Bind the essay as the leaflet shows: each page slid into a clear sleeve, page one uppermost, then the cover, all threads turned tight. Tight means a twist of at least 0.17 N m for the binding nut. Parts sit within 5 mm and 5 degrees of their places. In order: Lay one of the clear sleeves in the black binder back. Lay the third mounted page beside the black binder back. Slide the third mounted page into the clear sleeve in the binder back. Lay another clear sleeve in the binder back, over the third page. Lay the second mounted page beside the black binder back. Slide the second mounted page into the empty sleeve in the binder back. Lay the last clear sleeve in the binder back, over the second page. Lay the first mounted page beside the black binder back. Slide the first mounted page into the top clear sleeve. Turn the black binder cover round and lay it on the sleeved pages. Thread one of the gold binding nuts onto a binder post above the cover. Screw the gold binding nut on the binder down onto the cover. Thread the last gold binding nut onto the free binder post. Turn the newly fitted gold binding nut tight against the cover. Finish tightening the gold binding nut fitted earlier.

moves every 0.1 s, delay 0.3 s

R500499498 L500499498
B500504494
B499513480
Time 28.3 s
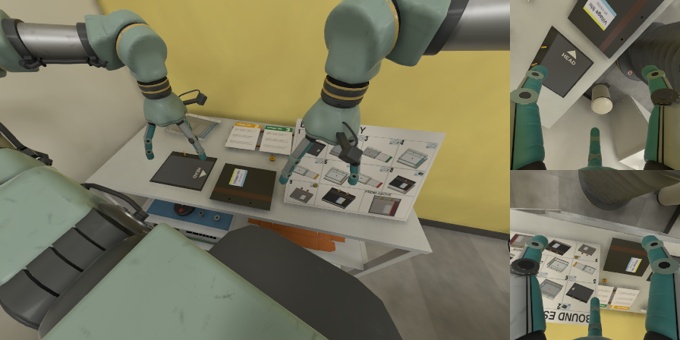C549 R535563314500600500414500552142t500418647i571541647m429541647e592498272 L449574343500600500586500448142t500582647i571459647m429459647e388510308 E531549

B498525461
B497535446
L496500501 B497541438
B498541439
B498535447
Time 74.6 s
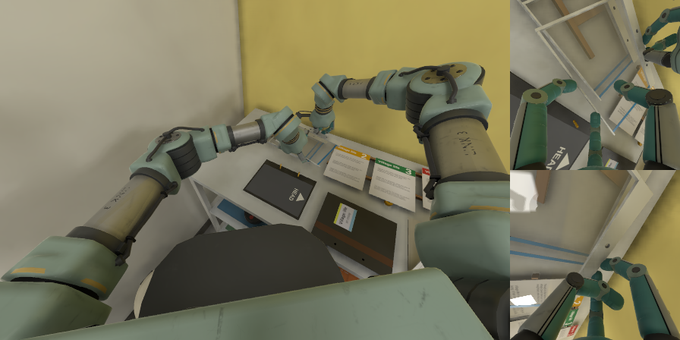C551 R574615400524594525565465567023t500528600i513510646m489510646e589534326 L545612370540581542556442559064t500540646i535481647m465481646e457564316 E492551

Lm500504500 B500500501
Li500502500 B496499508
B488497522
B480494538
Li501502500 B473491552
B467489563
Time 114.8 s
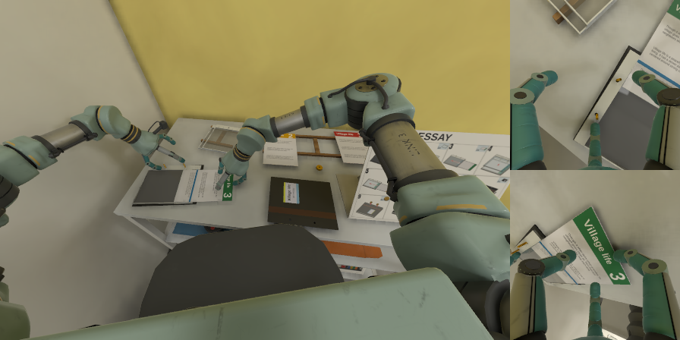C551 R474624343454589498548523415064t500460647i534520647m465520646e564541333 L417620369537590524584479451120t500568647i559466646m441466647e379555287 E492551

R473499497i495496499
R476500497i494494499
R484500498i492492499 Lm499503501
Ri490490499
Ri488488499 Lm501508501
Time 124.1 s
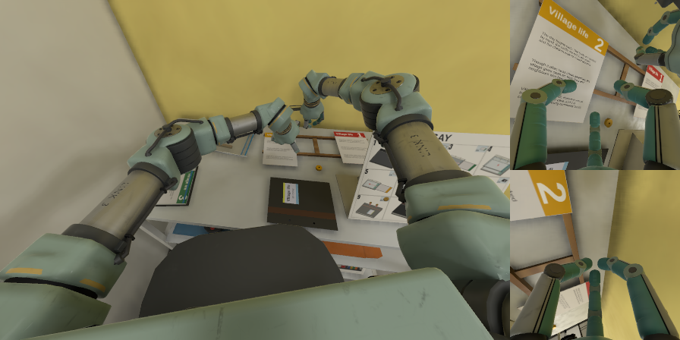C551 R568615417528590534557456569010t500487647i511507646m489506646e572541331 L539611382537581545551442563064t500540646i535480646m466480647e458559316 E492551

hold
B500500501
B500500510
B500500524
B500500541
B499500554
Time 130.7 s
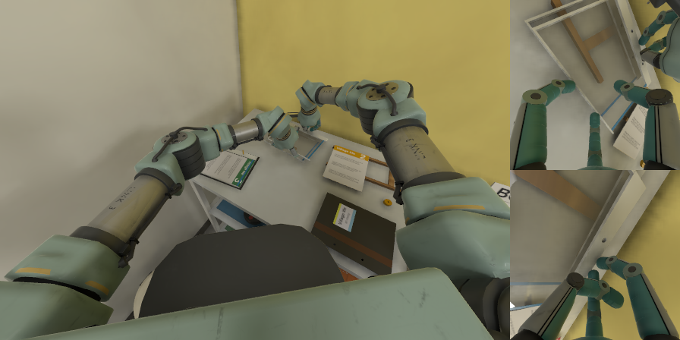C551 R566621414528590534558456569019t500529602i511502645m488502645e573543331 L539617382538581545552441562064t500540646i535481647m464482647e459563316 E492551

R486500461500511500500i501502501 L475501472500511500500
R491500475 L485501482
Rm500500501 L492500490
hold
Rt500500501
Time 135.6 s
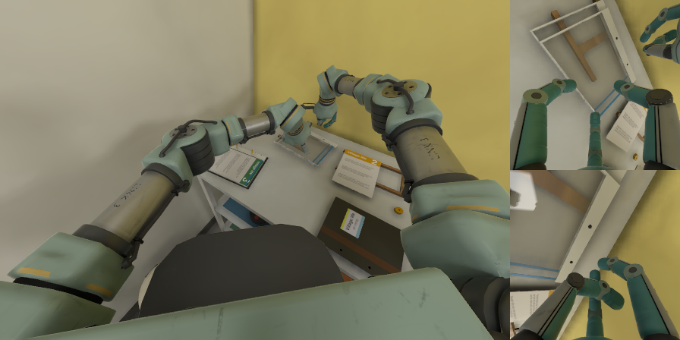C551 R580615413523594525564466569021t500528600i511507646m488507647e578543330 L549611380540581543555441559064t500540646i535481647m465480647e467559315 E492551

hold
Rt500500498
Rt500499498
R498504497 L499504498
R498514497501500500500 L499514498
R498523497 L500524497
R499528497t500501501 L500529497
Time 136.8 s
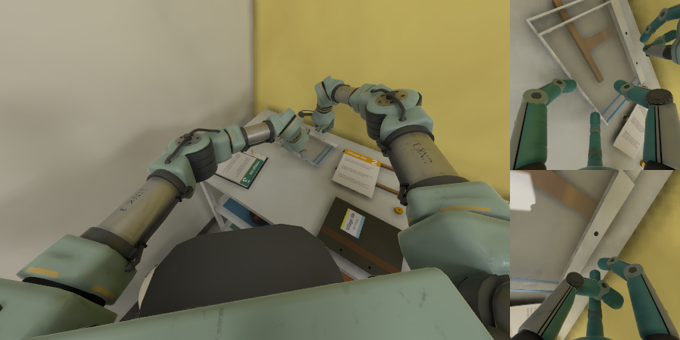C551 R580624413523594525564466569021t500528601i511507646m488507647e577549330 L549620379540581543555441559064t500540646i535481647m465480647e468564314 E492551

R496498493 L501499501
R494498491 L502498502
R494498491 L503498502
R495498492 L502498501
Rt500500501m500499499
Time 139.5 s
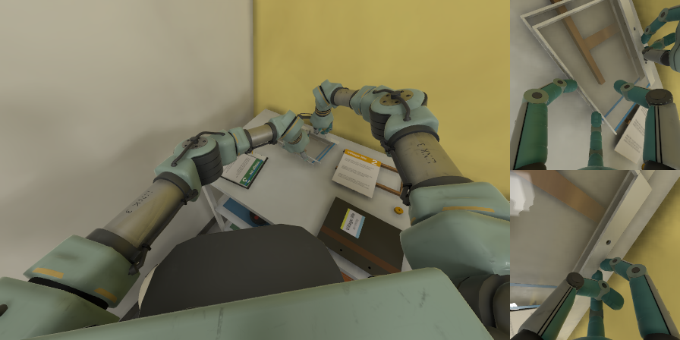C551 R579625411523594525564465568022t500528600i512509646m489508647e579547329 L550621380540581542555442560063t500540646i534481647m465482647e471565313 E492551

R468488469490504510500i501498500m500498500 L465491476502505499500i499504499
R462490464489506510500t500500498i501495498m501495498 L457493471501506499500
R459492461489507511500i501493497m502493497 L453494469501506499500
R458493460491507509500 L452494469501507499500
R457493460494506507500 L453494470501507499500
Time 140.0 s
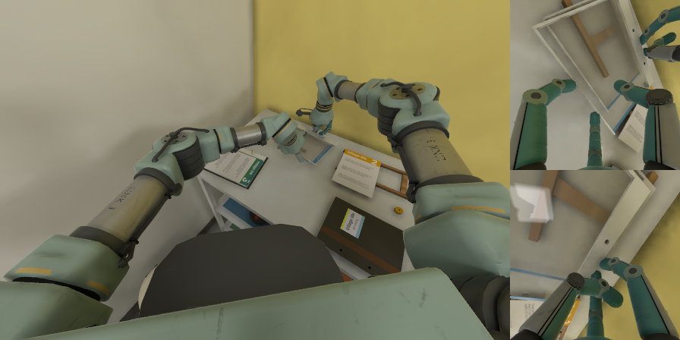C551 R573620405513598516569480570023t500528602i512510648m487509648e582543329 L544618375541580543556440557064t500540646i535480647m466480647e457563316 E492551

R460494462497506504500 L457494472501506500500
R465494467499505502500 L464495476501505500500m500503500
R473496475499504501500 L474496483500504500500
L485497490
R491498492 L494497496
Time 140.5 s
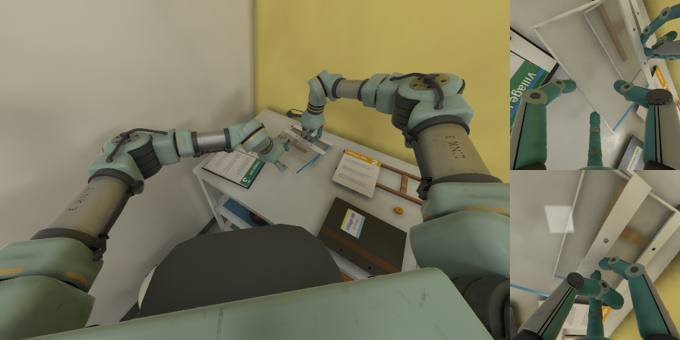C551 R557618390504600505576494565021t500528600i513508646m489508646e587538327 L525616363546579540561439551064t500540646i535480646m466480647e432563315 E492551

Li500503500m501504499
hold
hold
B500500501
B499499509
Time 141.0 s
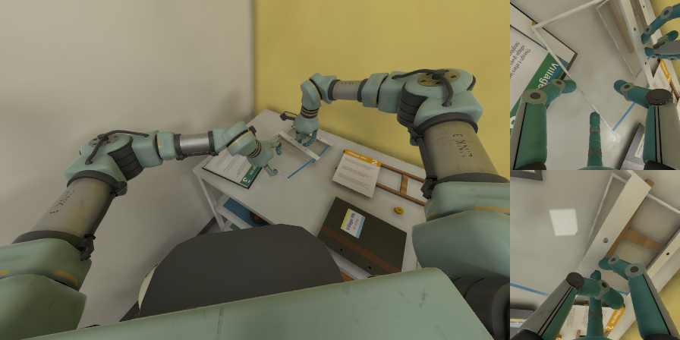C551 R551618385503600505578495562021t500528601i513507646m489508646e588537326 L518616359547580538563440550064t500540646i534480646m465480647e425563313 E492551

B496498523
Li499504500m500503500 B493497540
B491497554
B490496564
B489495570
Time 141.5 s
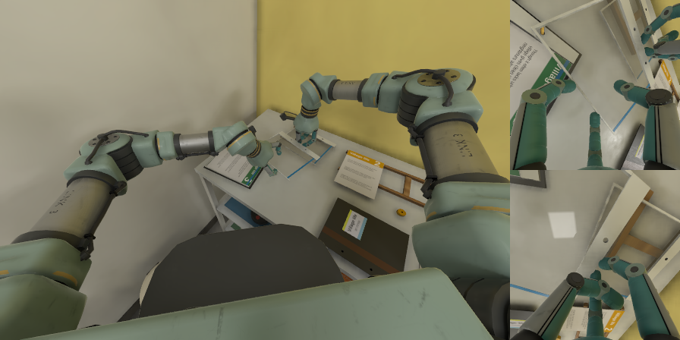C551 R551618385503600504579495562021t500528600i513507646m489508646e588537326 L518616358547580538563440550064t500540646i535480647m466480646e424563313 E492551

Lm500504501 B489494572
B490495569
B491496562
L501498500501500499500i499505500 B492497550
L501498500 B494497536
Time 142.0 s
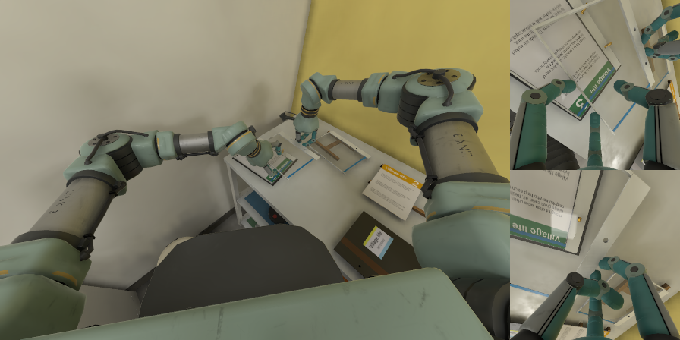C551 R551617385503600504578495562021t500528601i513507646m489508646e588537326 L518616359547580538563440550064t500540646i535480647m465480646e425563313 E492551

Lm500504499 B497498518
hold
hold
hold
Li500505499
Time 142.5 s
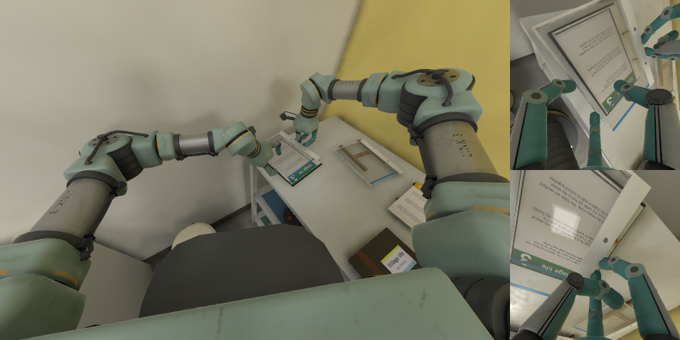C551 R551617385504600505578494562021t500528600i513507646m489508646e588537327 L518616359547580538562439550064t500540646i534480647m465480647e425563314 E492551

hold
hold
hold
R506503504 L509501508501501500500
R513509510499501502500 L516505514500501501500m501504500
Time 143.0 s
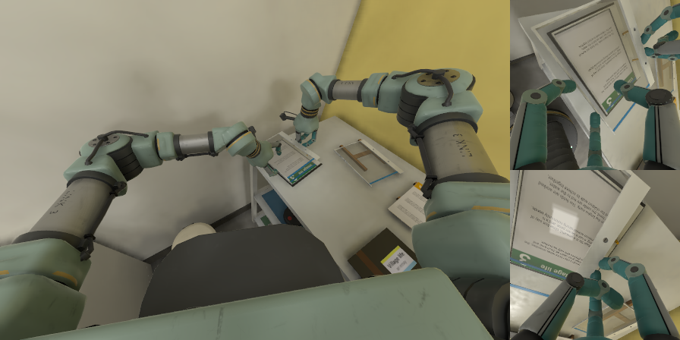C551 R551617385503600504579495562021t500528601i513507646m489508646e588537326 L518616358547580538562440550064t500540646i534480646m465480646e424563313 E492551

R516514512 L519510516
R513516509 L517512513500501501500
R507511504 L511509508i500504500
R501505500 L505504503
hold
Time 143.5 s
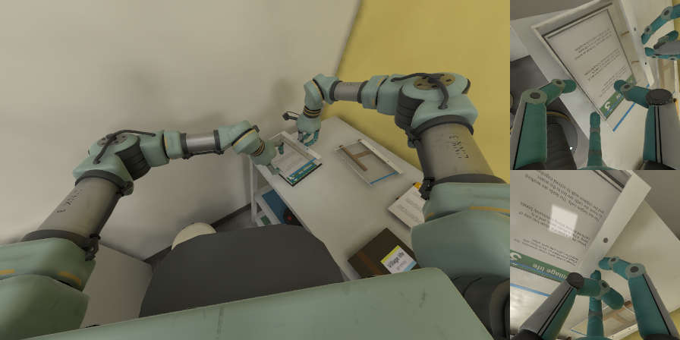C551 R555620388502600504579496561021t500528600i513507646m489508646e588539327 L522618362546580537563440550064t500540646i535480646m465480646e429564314 E492551

hold
L501498500
Li499504500m500503500
R496499498 L501499500
R496500498500499500500 L501500499501500499500
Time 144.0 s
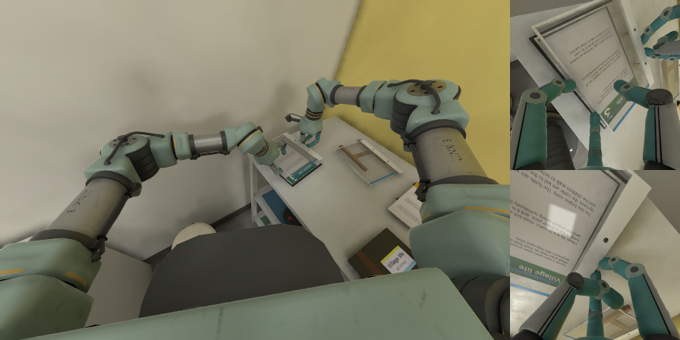C551 R557623390502600504579496561021t500528601i513507646m489508646e587542327 L524620364546581537564441549064t500540646i535480646m466480646e432565315 E492551

R495500498 L501500499501499499500
R496500497 L501500499
R496500497 L501500500
R496501497 L501500500
R496502497 L501500500
R496502497 L501501500i499503500
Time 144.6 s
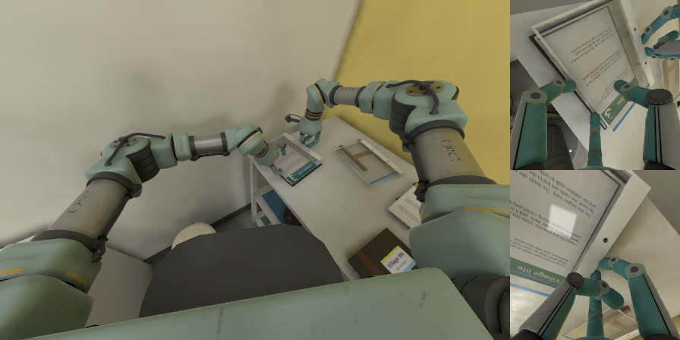C551 R557624390502600504579496561021t500528600i513507646m489507646e587542327 L524621364546581538563441550064t500540646i535480647m465480647e432566314 E492551

hold
R497500497
hold
hold
R497505497 L501504500
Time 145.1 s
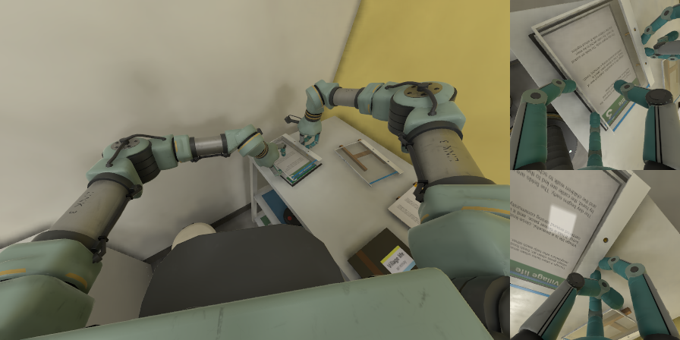C551 R557625390502600504579496561021t500528600i513507646m489508646e587543327 L524623364546581538563441550064t500540646i535480647m465480647e432567314 E492551

R497510496499500501500 L501509499
R496511496 L501509499i499504500
L501505499
L501500500
hold
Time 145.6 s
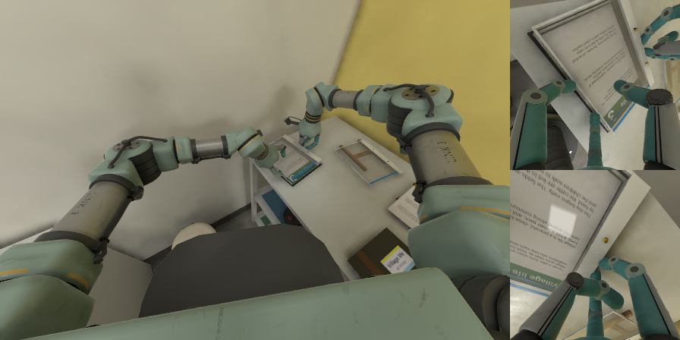C551 R557627390502600504579496561021t500528600i513507646m489507646e586544327 L524625364546581538563441550064t500540646i534480647m465480647e433568314 E492551

Lm500503501
hold
R499499493500499500500 L505498496i500504500
R504499486500498500500 L510498488501499500500
R509498479500497500500 L517498479501498500500
R513498474499497501500 L521498473501497500500m500503500
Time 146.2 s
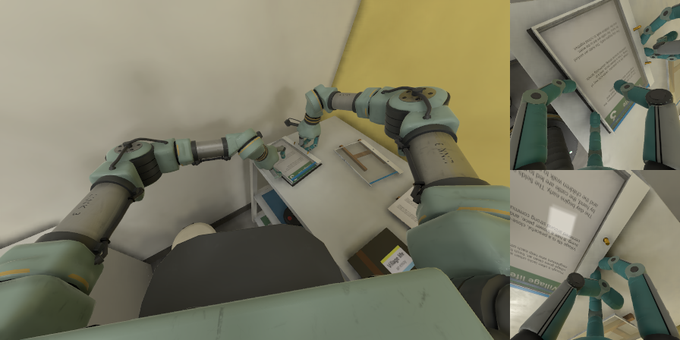C551 R557628390502600504579497561021t500528600i513507646m489507646e586545328 L524626363546581537563441550064t500540646i534480647m466480647e433569314 E492551

R513498473499496501500 L522498471501496499500i499504499
R513498474499496500500 L521498472
R509498478 L516498478501497499500m499503500
hold
L505498494
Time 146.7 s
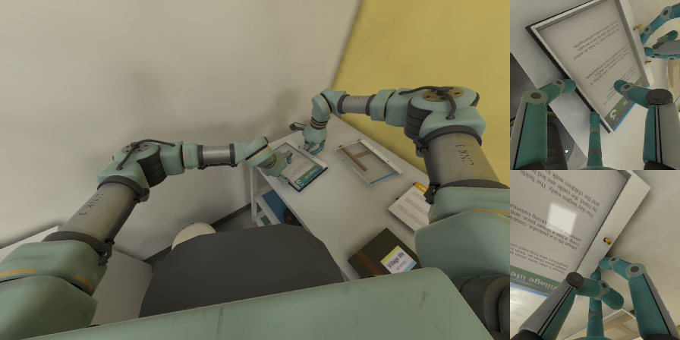C551 R562628382501600504576497564021t500528600i513507646m489508646e594543324 L530626355544581539562441552064t500540646i535480647m466480647e436570314 E492551

Li499505500
Lm499503500
hold
R498498497
R500498499 L500498498
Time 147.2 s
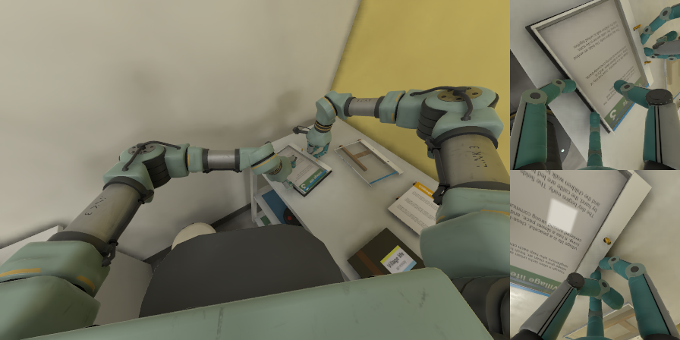C551 R564629379502600504575496566021t500528600i513507646m489508646e599542321 L533626351544581540561441553064t500540646i535480647m466480647e438571314 E492551

R503498502 L498498496
R506498505 L495498494i499504499
R507498506 L493498493
R507498506t500500502i498504502m499503502 L493498494m500499500
R505496504i498504502m499504502 L495497495i500499500m501498500
R503487502t500500499i499503501m499503501 L497487496i500497501
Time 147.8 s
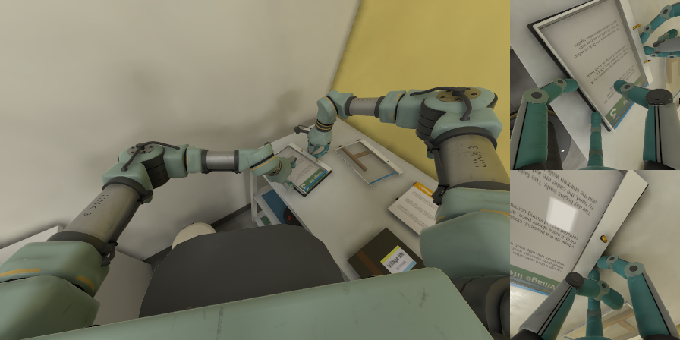C551 R566629380501600503575497566019t500528600i513504645m489504645e599542322 L532626350544580540560440553063t500540646i534483646m465482647e438571314 E492551

R501475500 L498476498i501496501m500498500
R500467499 L499467498m500499500
R499467498 L499467499
R499476498 L499476499
Rt500500501
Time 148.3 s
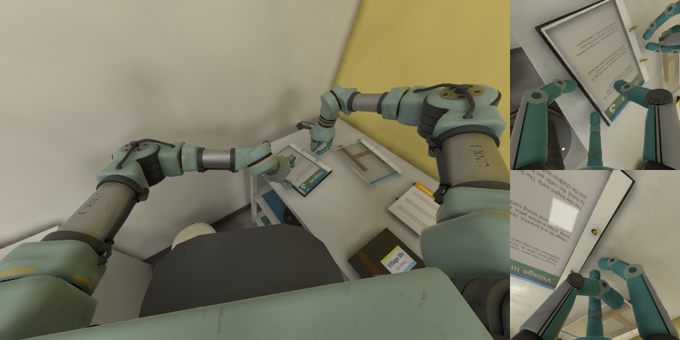C551 R568624382501600503575497566021t500528600i512507647m488507647e599541321 L531621348544580540560440553063t500540646i534481647m466480647e436569314 E492551

R500495499500500500500t500500502
R500498499
hold
hold
Rt500500498
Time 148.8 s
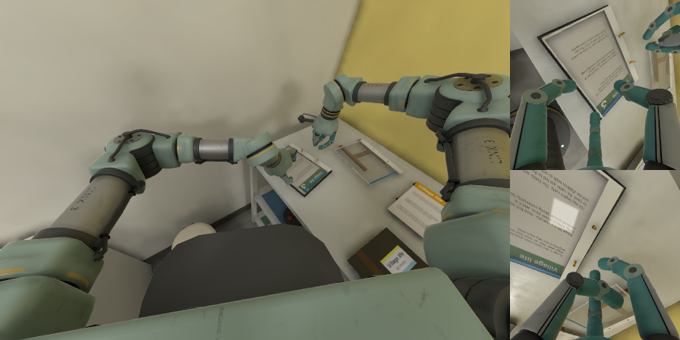C551 R568617382501600503575497566021t500528601i512507647m488507647e600536321 L531614349544580540560440553064t500540646i535480647m466480647e435563316 E492551

hold
R499498500
hold
Rt500500501
hold
Rt500500502
hold
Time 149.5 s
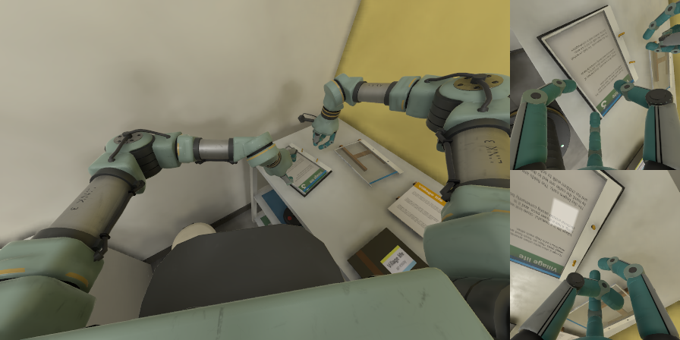C551 R568617382501600503575497566021t500528600i512507647m488507647e600536321 L531614349544580540560440553064t500540646i535480647m466480647e435563316 E492551

hold
R489497496500504502500t500469538i505503500m495503500 L491495505502500503500t500508500i507496500m492496500
R479494494500509504500t500448544i512507500m488507500 L480491513504500505500t500517500i515491500m485491500
R465491489500514507500t500444534i519510500m482511500 L466486521507501508500t500524500i521488500m479488500
R456488485499518508500t500460511i519511500m481511500 L455483526508501510500t500520500i518489499m482489499
R447486480498522509500t500478503 L445479530510501513500i511493499m489493499
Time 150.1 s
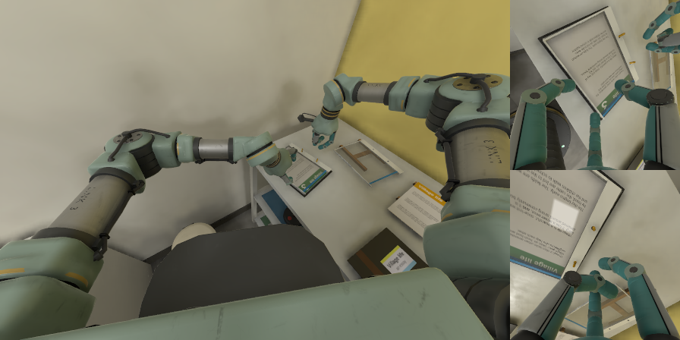C551 R567617382500600503576498564015t500515625i514508646m486508646e600536321 L530614349543580541561441552072t500544646i538478647m462478647e435563316 E492551

R440484477496524510500t500488501i507504500m493504500 L438477533510500516500
R437483475495525511500t500495500 L434475534511500517500i502499500m498499500
R438484475494525511500e491502504 L434476534510500517500e473463493
R444486477494523510500e485503508 L439478531508501516500
R450488481494520508500e485502507 L447481528507501515500
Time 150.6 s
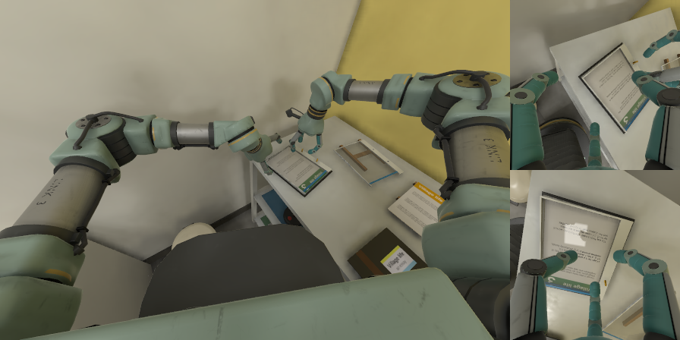C551 R547613375489599502591509541063t500461647i534520647m466520647e598536322 L510607362530581551571446544119t500567647i558466646m442466646e426552315 E492551

R460490485494516506500 L458486522505500512500
R470492488495512505500 L468489516504500509500
R481494492 L480493509502500506500
hold
hold
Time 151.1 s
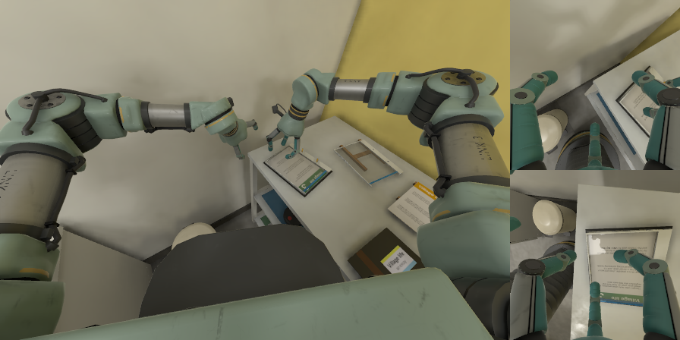C551 R526608368478598499597522512063t500460647i534520647m466520647e594536324 L488600374514579559582457538120t500568646i559466647m441466647e416540313 E492551

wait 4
R500499499 L500499499
hold
hold
Re495497502
Re494488501
Re491480501
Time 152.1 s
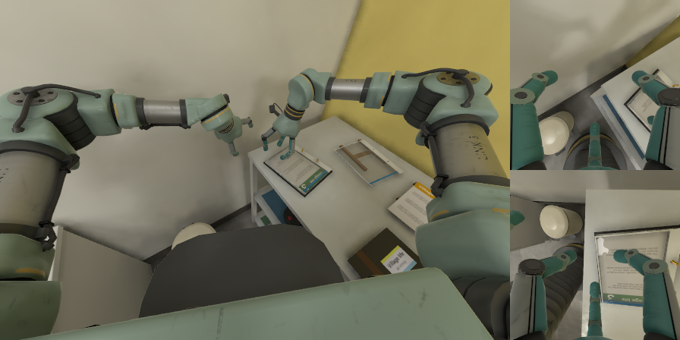C551 R523607366476597498597524508063t500460647i534520647m466520647e592536325 L484599376511579560583460538120t500568646i559466647m441466647e415537312 E492551

Re488474501
Re486473501
Re484473501
Re483473500
Re484478500
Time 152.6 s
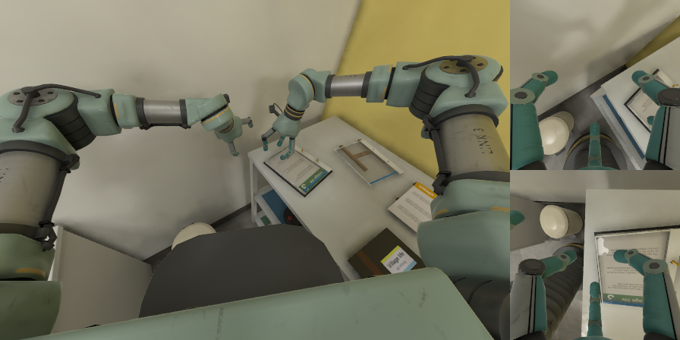C551 R523607366476597498597524508063t500460647i534520647m466520647e590531325 L484599376511579560583460538120t500568646i559466647m441466647e415537312 E492551

hold
hold
hold
hold
hold
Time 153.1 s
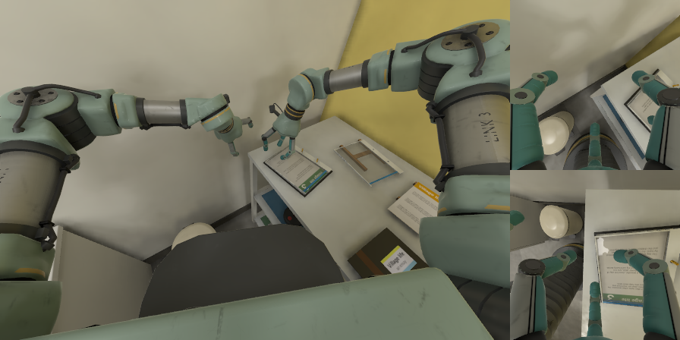C551 R523607366476597498597524508063t500460647i535520647m466520647e585520324 L484599376511579560583460538120t500568647i559466647m441466647e415537312 E492551

B500500495
B501501484
B502502469
B503502456
B503502444
L501499499 B504503435
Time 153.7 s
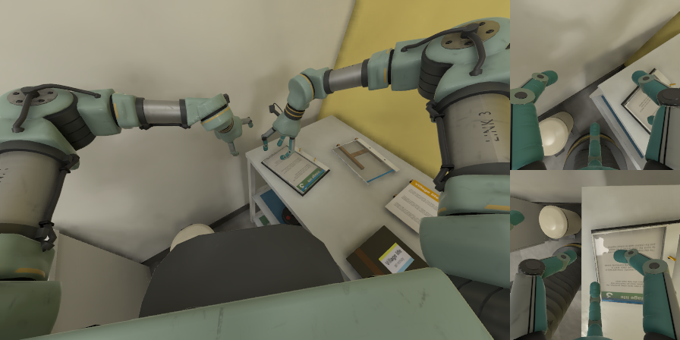C551 R523607366476597498597524508063t500460647i535520647m466520647e584520325 L484598376511579560583460538120t500568646i559466647m441466647e414537311 E492551

B504503427
B505503423
B505503421
B505504423
B504503427
